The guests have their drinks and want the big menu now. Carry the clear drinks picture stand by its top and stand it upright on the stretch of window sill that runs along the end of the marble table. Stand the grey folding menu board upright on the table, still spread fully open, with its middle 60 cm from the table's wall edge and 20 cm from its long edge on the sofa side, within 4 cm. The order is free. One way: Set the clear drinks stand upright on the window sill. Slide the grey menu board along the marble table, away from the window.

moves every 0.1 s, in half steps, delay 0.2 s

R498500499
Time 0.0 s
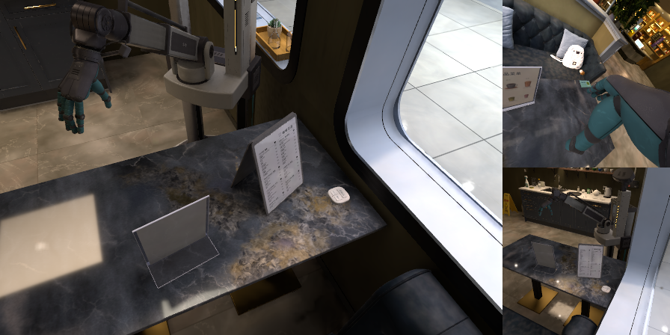C548 R407639411500600500465500406093t515490622i521603619m504605623r487605619l472601598e417601460

hold
Ri501500500r500493502l500498501
Ri502500500m501500500r500464501l501481507
Rm502500500r501442485l504457503
Rm502500500r503440464l509440482
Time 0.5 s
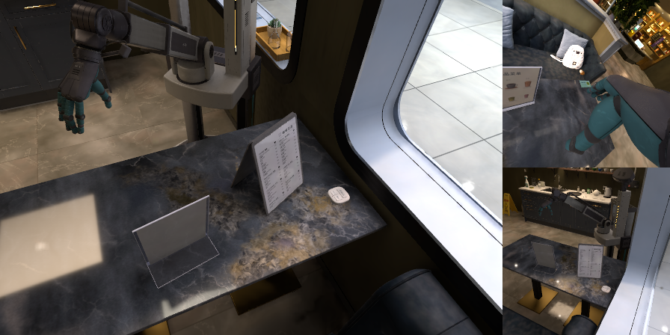C548 R407639411500600500465500406093t515490622i521603619m504605623r487604620l472601599e417601460

Ri501500500r504463462l509453467
Rr503485473
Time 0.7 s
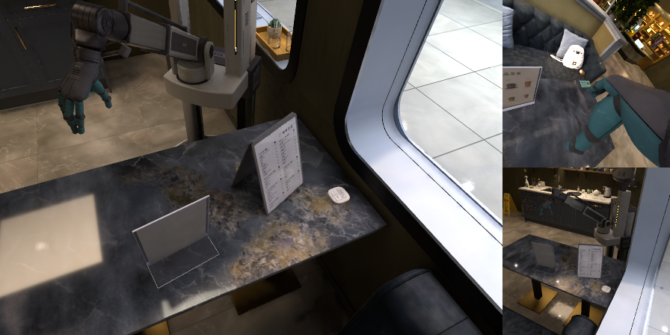C548 R407639411500600500465500406093t515490622i523603619m505605623r487569620l473580605e417601460

Rr501498490l502495488
Rr500499495l502499498
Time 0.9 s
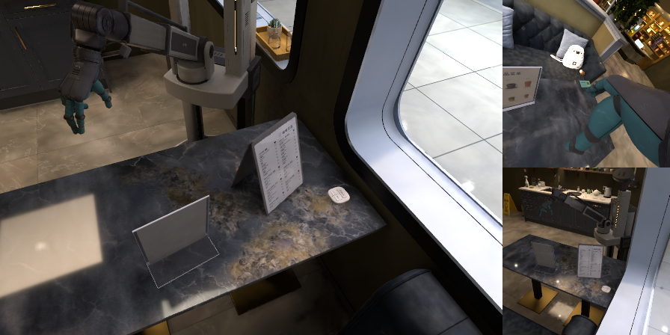C548 R407639411500600500465500406093t515490622i524603619m506605623r491533587l480536581e417601460

R497496501l501499498
R497486501r500499497e500486500
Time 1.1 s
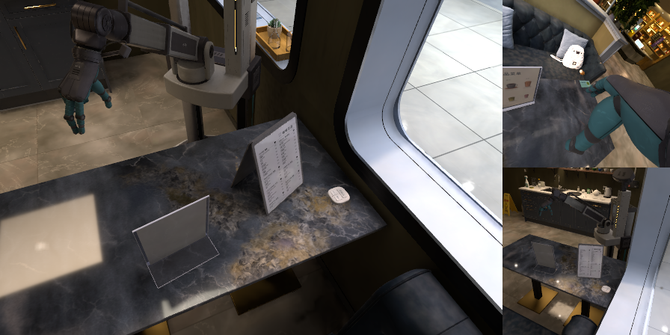C548 R407639411500600500465500406093t515490622i524603619m506605623r491532581l481533574e417601460

R496472500e500472500
R497460498l501500498e498460499
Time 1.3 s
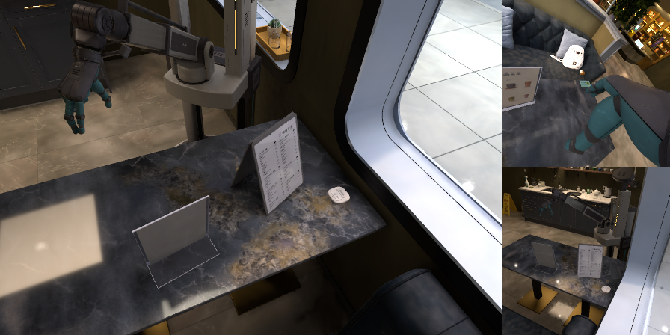C548 R407638411500600500465500406093t515490622i524603619m506605623r491532580l481533573e417600460

R498452499e500452500
R498446499e500446500
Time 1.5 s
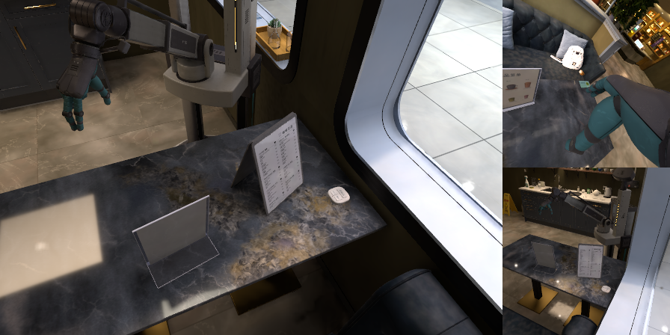C548 R407636411500600500465500406093t515490622i524603619m506605623r491531579l481532572e417598460

R497452501e500452500
R497456501e500456500
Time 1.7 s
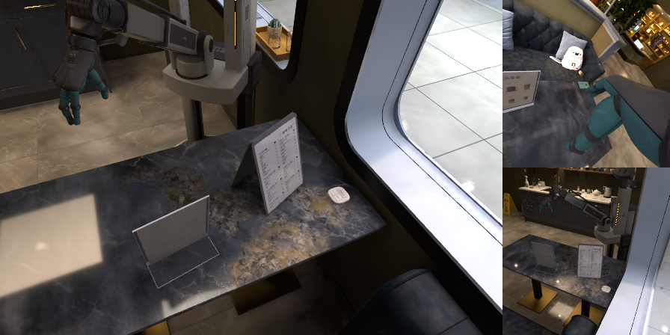C548 R407630411500600500465500406093t515490622i524603619m506605623r491531578l481532571e417593459

R498456499e500456500
R498456499e500456500
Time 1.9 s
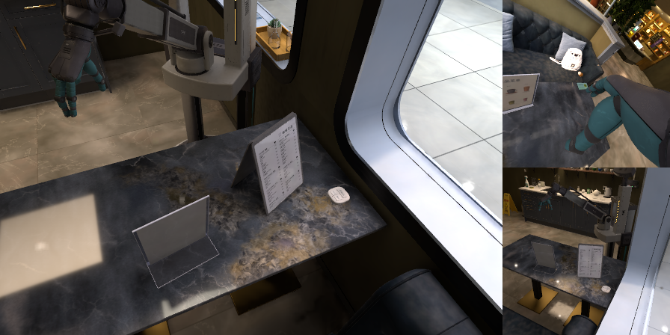C548 R407625411500600500465500406093t515490622i524603619m506605623r491531578l481532571e417587459

R498460499e500460500
R496464500e500464500
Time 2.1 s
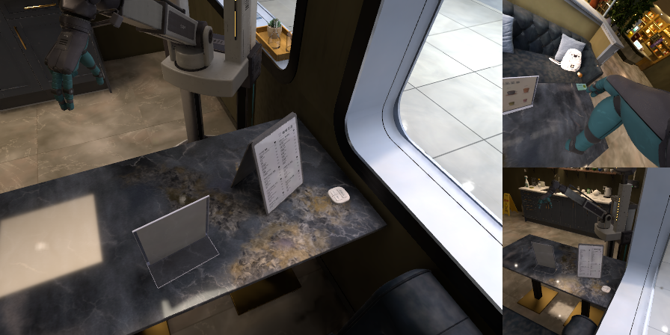C548 R407620411500600500465500406093t515490622i524603619m506605623r491531578l481532571e417582459

R496464500e500464500
R498462499e500462500
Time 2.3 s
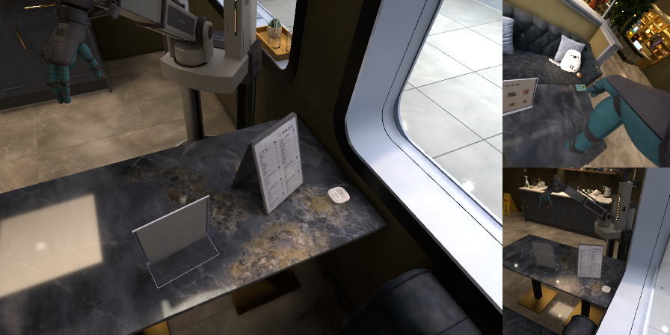C548 R407614411500600500465500406093t515490622i524603619m506605623r491531578l481532571e417576459

R498464499e500464500
R497474501e500472500
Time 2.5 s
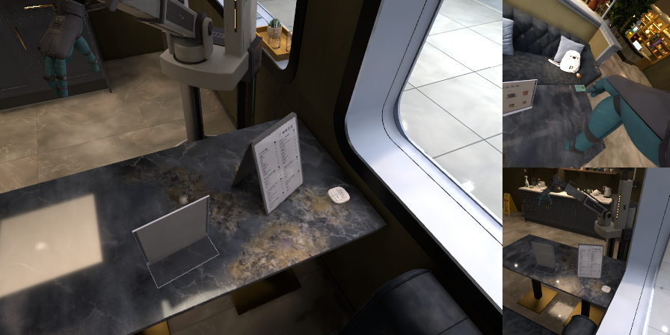C548 R407611411500600500465500406093t515490622i524603619m506605623r491531578l481532571e417574459

R496488500
hold
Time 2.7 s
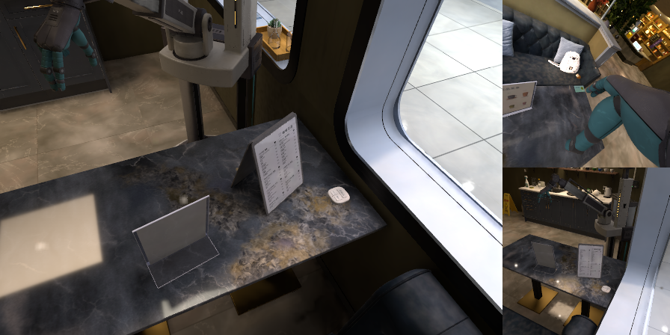C548 R407606411500600500465500406093t515490622i524603619m506605623r491531578l481532571e417568460

R498500499
hold
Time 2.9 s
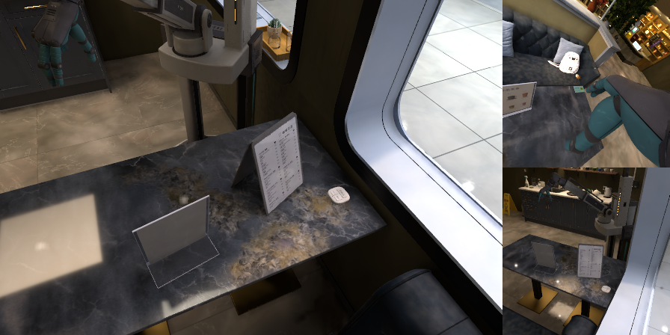C548 R407605411500600500465500406093t515490622i524603619m506605623r491531578l481532571e417568460

hold
R508512491501496503500t500501500m500499500
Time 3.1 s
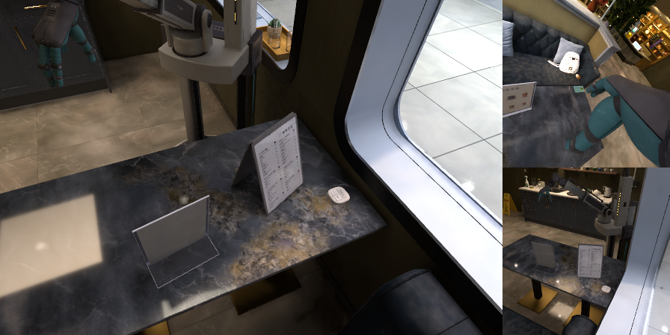C548 R407606411500600500465500406093t515490622i524603619m506605623r491531578l481532571e417568460

R520526482499490509500t500505501i500498501m500498501
R535544472499484513500t500517502i500493502m500492501r500499497l501499498
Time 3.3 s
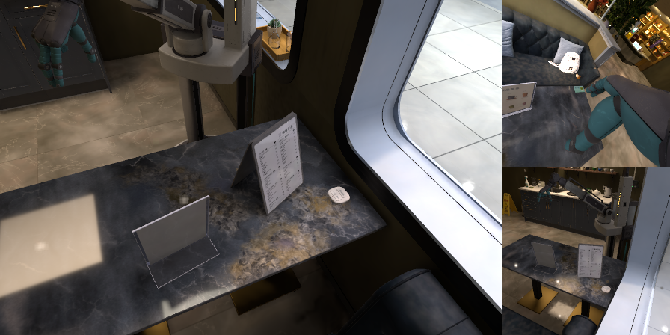C548 R408606411500600500465500406093t515490622i524603619m506605623r491531578l481532571e418569459

R548558464496480519500t500502500i500498501m500498500r500500499l501500500
R559572454495476523500t500501499i500497501m500496499r500500501
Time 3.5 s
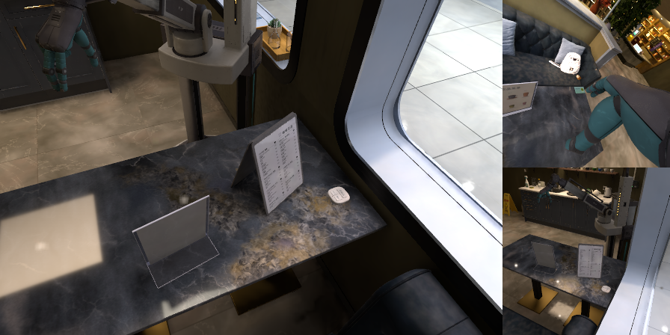C548 R410608409497600500468499405093t515492622i524603619m506604623r491531578l481532571e420571458

R566578449495472527500t500500498i500496501m500495499r500500501
R569580448496472530500t500506499i500492502m500491500
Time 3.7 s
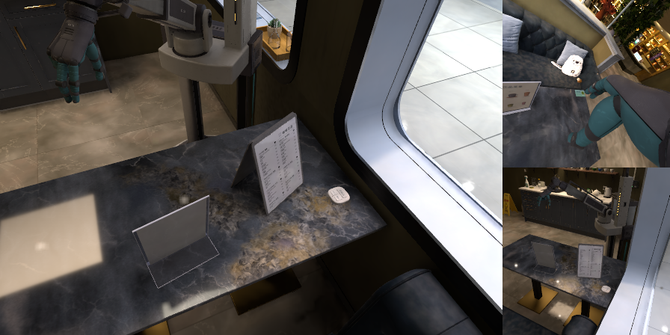C548 R417617404488599498478495403086t515499623i524599620m506600624r491531577l482532570e429581454

R568580450495472532500t500509500i500490502m500490500
R568582450492470533500t500510500i500491501m500489500
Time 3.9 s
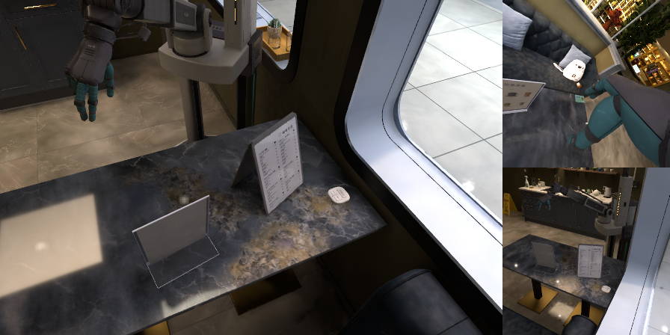C548 R424625398478597495489492401082t515499622i524596621m506596623r491531578l482532570e437590451

R568582450492470533500t500510500i500491501m500489500
R566582449494470534500t500508500i500490500m500489500
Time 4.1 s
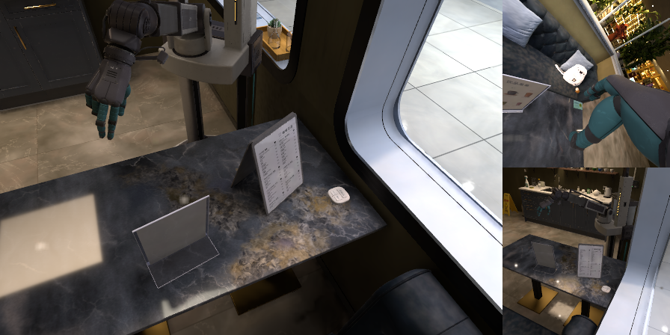C548 R431635392466594490502490401070t515505622i524590623m506590623r491531578l482532570e445599449

R566584449494470534500t500506500i500490500m500489500
R563586450494468534500t500505500i500490500m500495500
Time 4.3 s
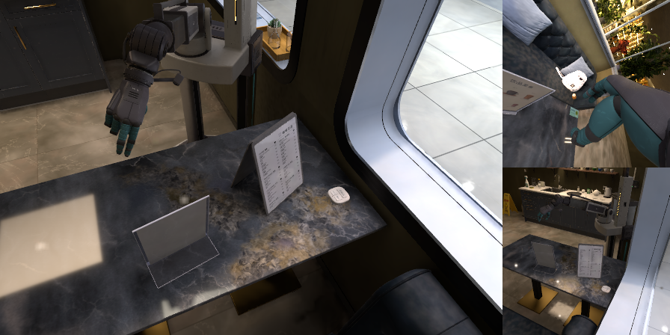C548 R439644387456588483514488402058t515511622i524584623m506583623r491531578l482532570e453609446

R560586452495466535500t500506500i500496500m500496500
R553584455496468530500t500505500
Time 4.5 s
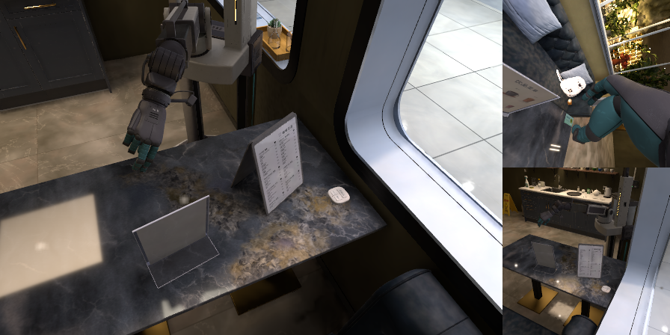C548 R444650382449583478524489403049t515514622i524579623m506577623r491531578l482532570e457614444

R547580461498470527500t500506498i499494499m500492498r500500498l501500499
R534564471499476521500t500496500i500498500m500499500r499500500l500500501
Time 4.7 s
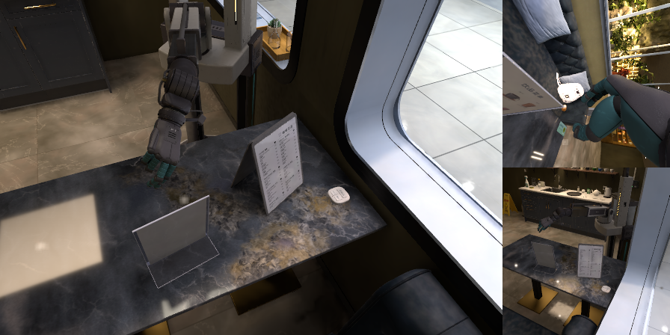C548 R452662376440574468540492409041t515518622i524574623m506575623r491531578l482532570e465629440

R521546480499482513500t500498500r499500500l500500501
R509524489499490506500t500501501r500500501
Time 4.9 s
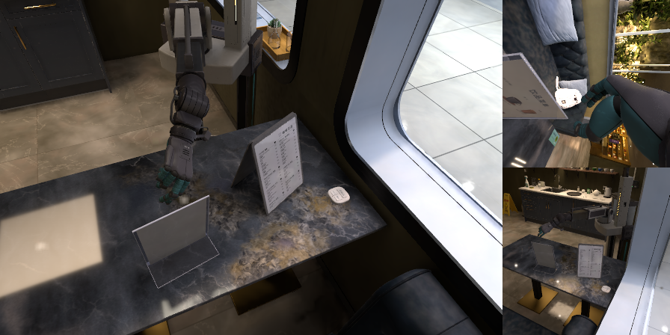C548 R456668372438569462548495412037t515521622i524573623m506572623r491531578l482532570e467634439

Rt501513498i499495500m500495499r501500498l501500499
Rt500501500i500501500m500501500r501500500l501501500
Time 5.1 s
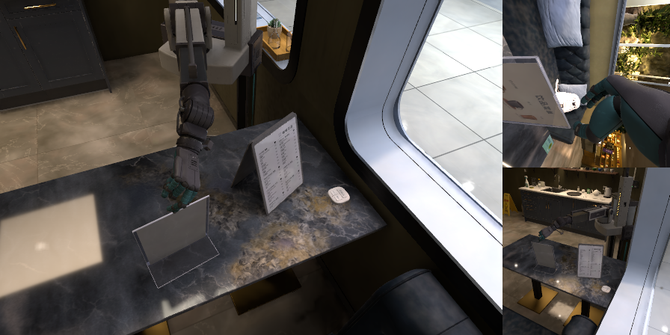C548 R459674370437565458554498416039t515518622i524572623m506572623r491531578l481532571e469639438

Rt499499500i500502500
hold
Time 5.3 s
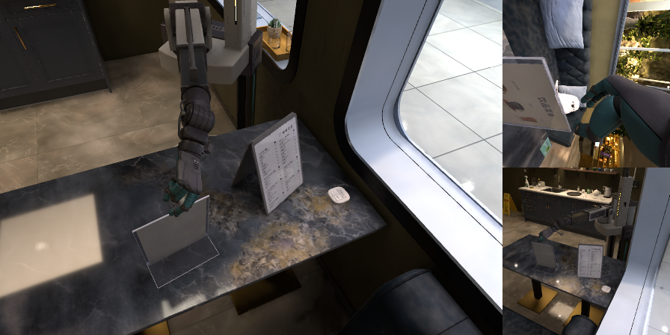C548 R460675369437564457555498417034t516523622i524571623m506572623r491531578l481532570e469640438

Rm500501500r499500500
hold
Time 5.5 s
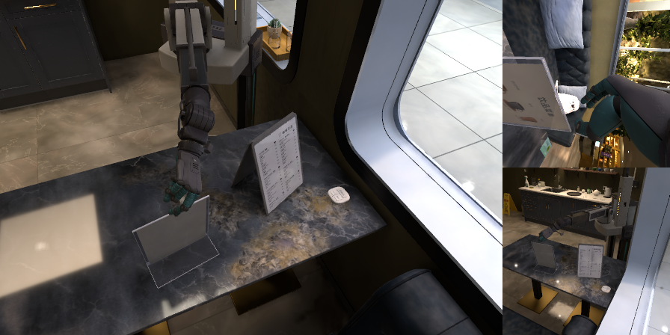C548 R460675369437564457555498417034t515523622i523572623m506572623r492531578l482532570e469640438

R496498500
hold
hold
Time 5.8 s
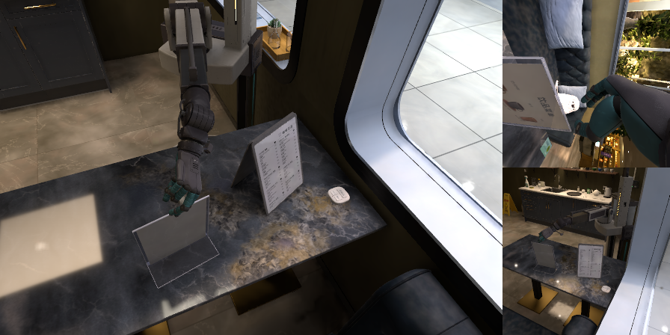C548 R460675369437564457555498417036t515522622i524573623m506573623r491531579l482533570e469640438

hold
R495518504
R493536508t500501500i500497500m500498500
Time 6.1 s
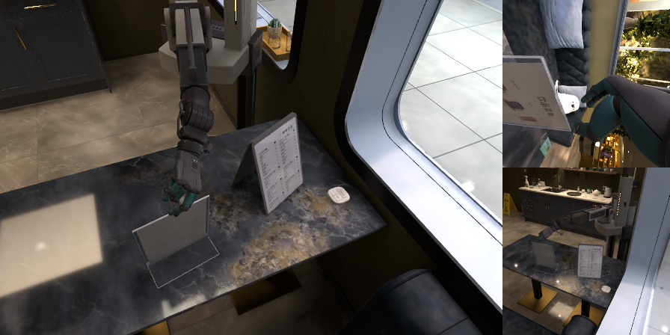C548 R459674369437564457555498417036t515522622i524573623m506573623r491531579l482533570e468640438

R492546509t500503500m500499500
R493550508t501511498i500494499m500495499r500499497l501499498
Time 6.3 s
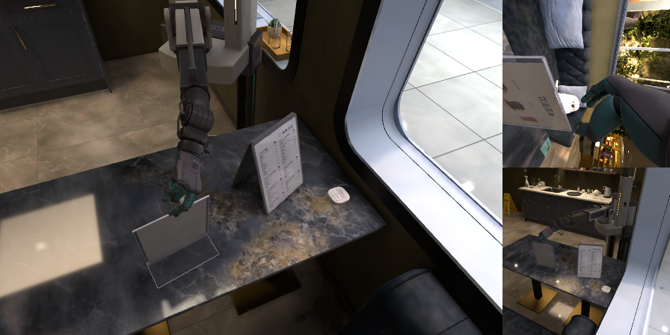C548 R459676370437564457555498417036t515522622i524573623m506573623r491531579l482533570e468641438

R494546506t500502500i500498500m500498500r500500499l501500500
R494538506t500503500i500497500m500498500
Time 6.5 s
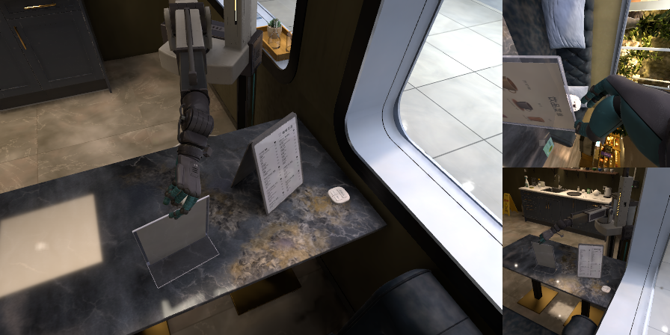C548 R458682371437564457555498417032t515524622i524571623m506572623r491531579l482533570e467648439

R495522504t501511497i499492499m500493498r500500497l501500498
R497508501t500499500i500499500m501500500r501500500l500500501
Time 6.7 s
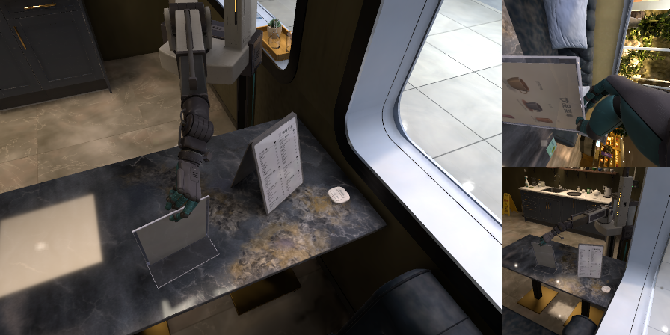C548 R458686372437564457555498417025t515528621i524568623m506569622r491531577l482532569e467650440

Rt500496501i500503500m500501500r500500501
Rt499495502i501502500m500501501
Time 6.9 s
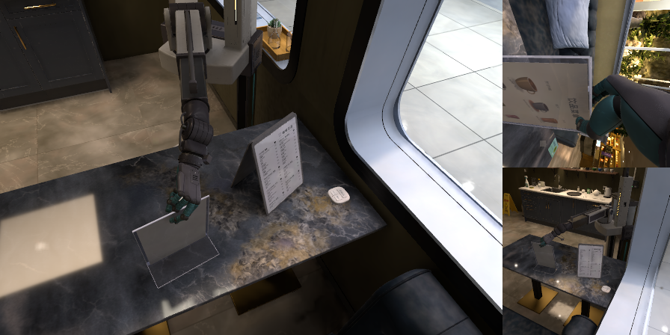C548 R458689372437564457555498417017t516533620i523564622m506566622r491531577l482532569e467652440

Rt500502501i500497500m500497501
Ri500497501
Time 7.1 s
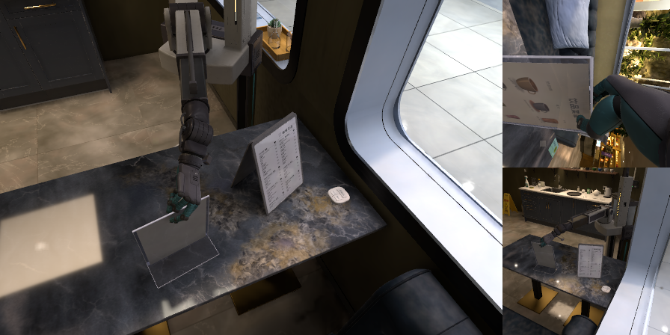C548 R458689372437564457555498417024t515528621i523567623m506568622r491531578l482532570e467652440

Rt500505500i500497500m500496500
Rt500504500i500495499m500495500
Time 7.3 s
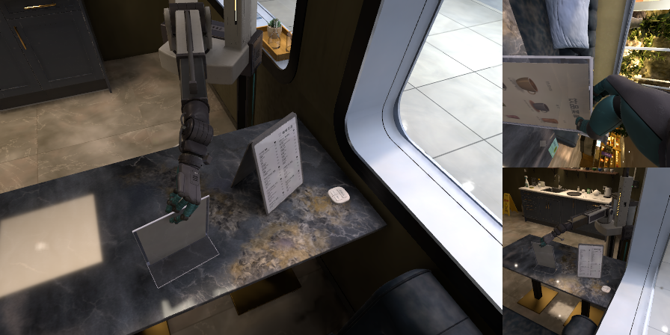C548 R458689372437564457555498417021t515530622i524565623m506566623r491531578l481532570e467652440

Rt500504500i500495499m500495500
Rt500504500i500497500m500495500
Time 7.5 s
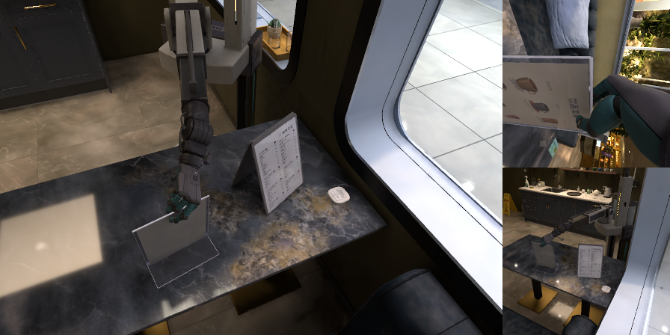C548 R458689372437564457555498417018t515531622i524564623m506565623r491531578l481532570e467652440

Rm500495500
Rt500503500m500497500
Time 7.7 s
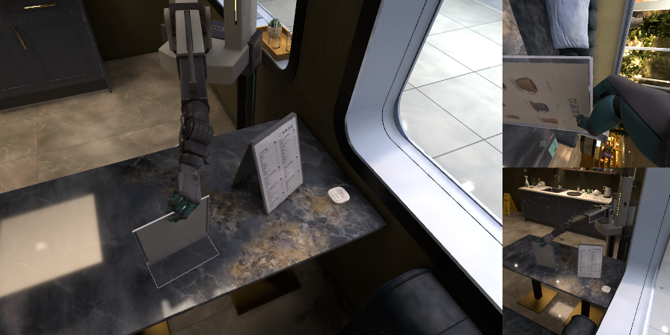C548 R458689372437564457555498417011t515535622i524560622m506561623r491531578l481532570e467652440

Rt500504500i500497499m500500499
Ri500496499m500501500
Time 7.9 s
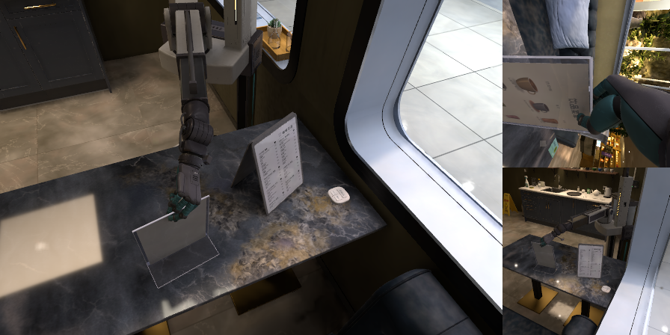C548 R458689372437564457555498417008t515536622i524559622m506559623r491531578l481532570e467652440

Rt499504500
Rt499504500i500502501
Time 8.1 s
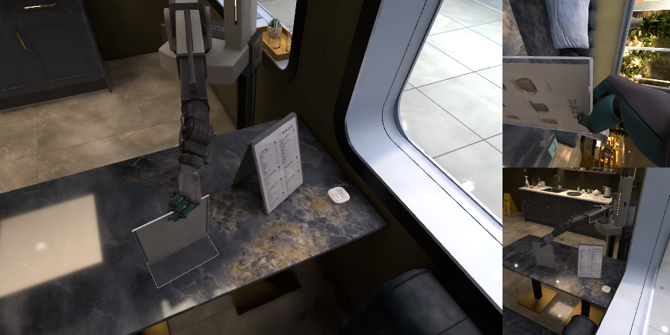C548 R458689372437564457555498417005t516538622i524558622m506558623r491531578l481532570e467652440

Rt500500499i500506501m500498499
Rt502512494i499498499m499491496r500500497l501500499
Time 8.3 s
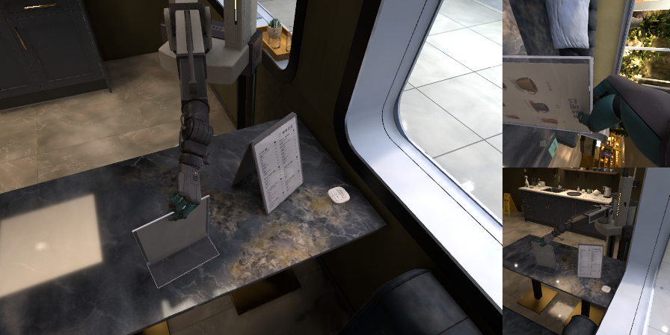C548 R458689372437564457555498417003t515540622i524557622m506560623r491531578l481532570e467652440

Rt504523487i498490497m499485492r500499496l502499496
Rt505530482i497485495m498481490r500499496
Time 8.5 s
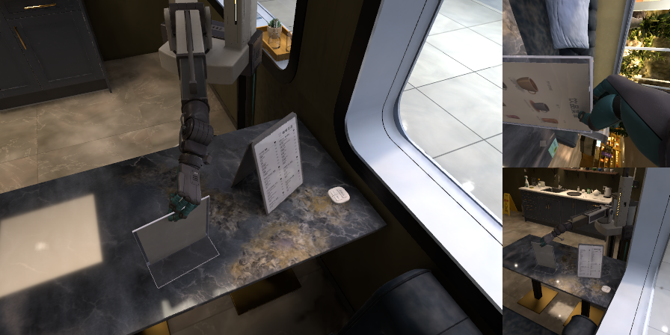C548 R458689372437564457555498417004t515541622i524560622m507560623r491531578l481532570e467652440

Rr500499496l502499496
Rr500499496l502500496
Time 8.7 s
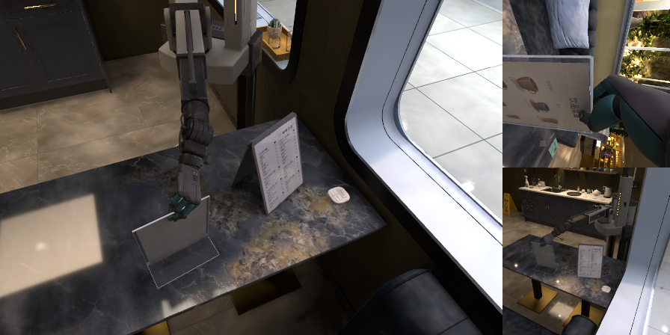C548 R458689372437564457555498417000t515543620i523557622m507559623r491531576l482531568e467652440

Rr500499496l501500496
Rm495482490r500499496l501499496
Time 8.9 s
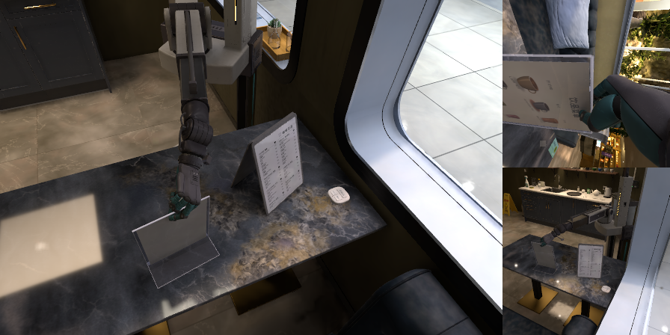C548 R458689372437564457555498417000t515544620i522557621m510558622r491530574l483531565e467652440

Rr500499496l500499496
Rm496481490r500499496
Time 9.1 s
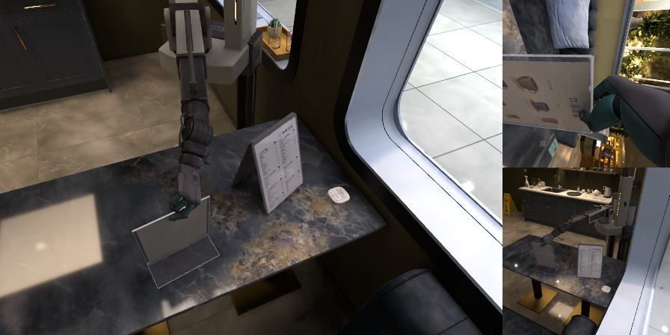C548 R458689372437564457555498417000t515544620i522557622m510558622r492530572l483531562e467652440

Rt506527484r500499496l500500498
Rr500500496l501501498
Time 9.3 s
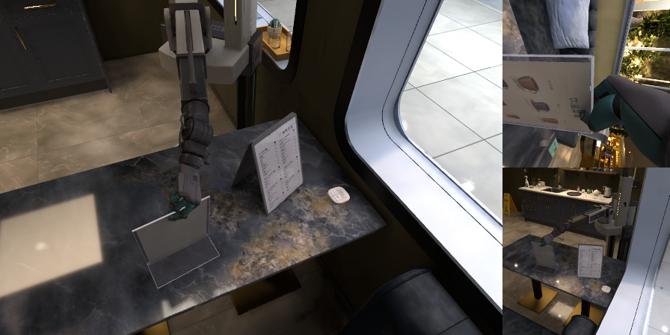C548 R458689372437564457555498417000t514544620i522557622m506558623r492529570l483530560e467652440

R499498502
Rr500500497
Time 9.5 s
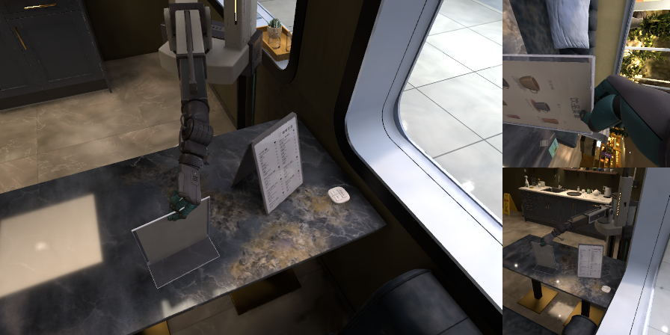C548 R458689372437565457555498417000t514544620i522557622m505558623r492528568l483530559e467652440

R500498500
Rr500500497
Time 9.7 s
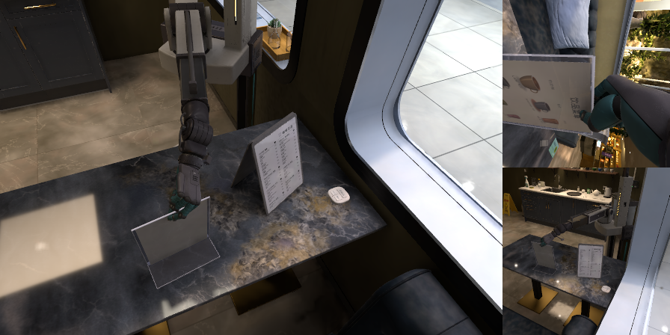C548 R458689372437565457555498417000t514544620i522557622m505558623r492529566l484531557e467652440

R497494501
R497484501
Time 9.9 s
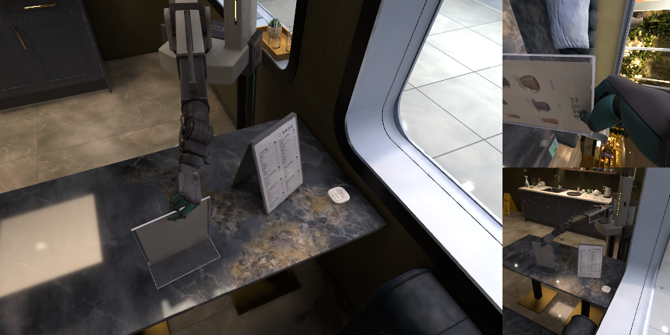C548 R458689372437565457555498417000t514544620i522557622m505558623r492528566l484531557e467652440

R497470501
R497458501
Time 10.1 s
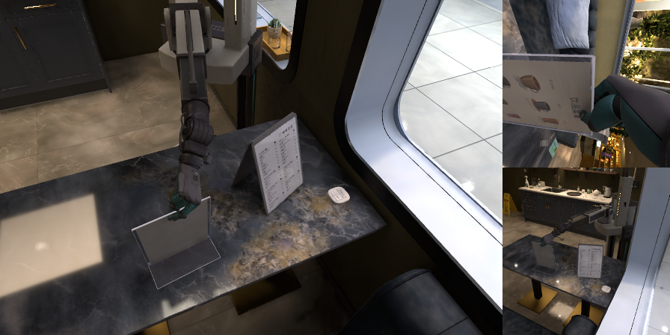C548 R458689372437565457555498417000t514544620i522557622m505558623r492528565l484531557e467651440

R499454502i499486495m500484491
R499458502
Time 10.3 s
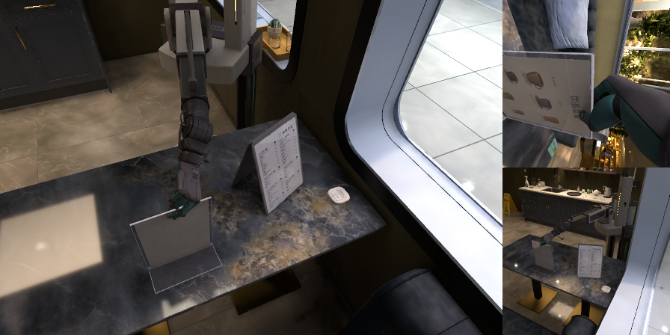C548 R458685372437565457555498417000t516543620i522558622m505556622r492528565l484531556e467648440

R497472501
R497484501
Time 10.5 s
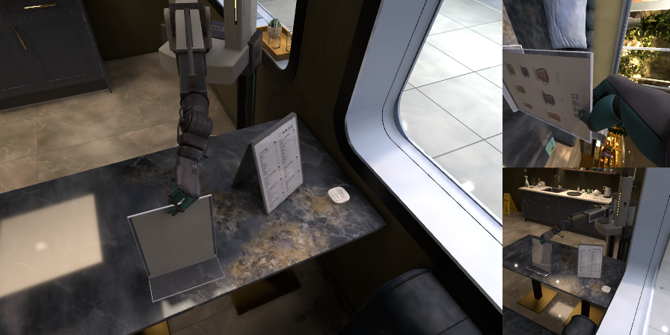C548 R458681372437565457555498417000t517543620i522558622m505555622r492528565l484531556e467646440

Rt502527484
hold
